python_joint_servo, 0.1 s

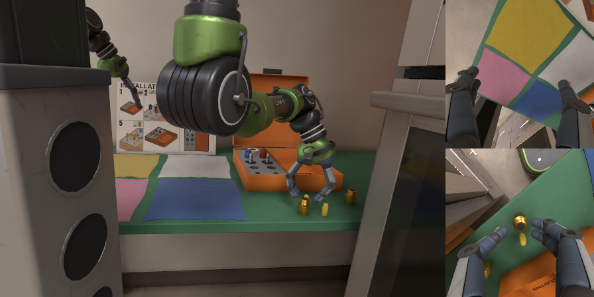R joints 26 -13 105 -37 -86 -98, 329 -405 58, 1 5 -100, 28 96 5, 36, tips 0 -27 146, 12 26 146, -12 26 146. L joints 4 -6 127 29 -92 139, 442 194 233, 0 0 -100, 70 -71 0, 126, tips 0 75 145, 12 -74 147, -12 -74 147. Torso joints 766. Base. Camera -312 -287 343, 95 16 -27, 18 -98 5
right.servo_j([0.448, -0.230, 1.826, -0.639, -1.496, -1.714])
right.gripper.move(0.036)
right.move_thumb(0.000, -0.027, 0.146)
right.move_index(0.012, 0.026, 0.146)
right.move_middle(-0.012, 0.026, 0.146)
left.servo_j([0.072, -0.103, 2.221, 0.507, -1.611, 2.434])
left.gripper.move(0.126)
left.move_thumb(0.000, 0.075, 0.145)
left.move_index(0.012, -0.074, 0.147)
left.move_middle(-0.012, -0.074, 0.147)
torso.move(0.766)
base.move(0.000, 0.000, 0.000)

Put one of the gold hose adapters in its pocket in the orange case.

right.servo_j([0.447, -0.227, 1.781, -0.643, -1.461, -1.687])
